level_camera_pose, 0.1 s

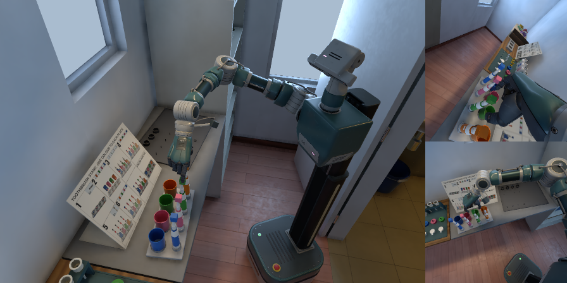R -81 747 671, -1 100 0, -16 -1 -99, 40, tips 15 9 124, 15 86 126, 6 43 73, -10 40 65, -22 40 58. Base. Camera 1002, 2 66 75, 100 -2 0
R480687418499600500484499401040t500500500i500500500m500500500r500500500l500500500 B500500500

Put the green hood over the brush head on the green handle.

R487681424499600499484499401047t500495500i500504500m500500502
